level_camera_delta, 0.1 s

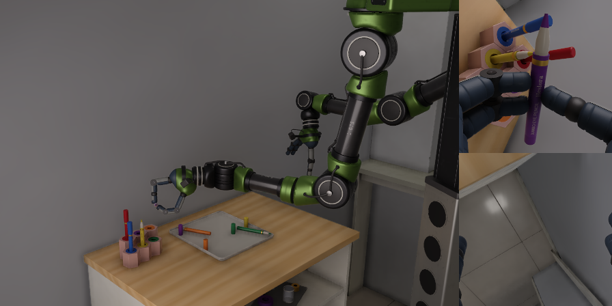R 271 630 1856, -23 95 22, -38 -30 88, 126, tips 0 -75 146, 12 73 147, -12 73 147. L -220 627 1425, -74 58 -34, -66 -72 22, 7, tips 0 13 129, 12 -11 130, -12 -12 130. Base. Camera 781, 0 31 95, 100 -1 0

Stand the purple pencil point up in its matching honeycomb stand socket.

R500500500t500500500i500500500m500500500 L486483489453504499493t500498499i500502499m500501500 B500500500
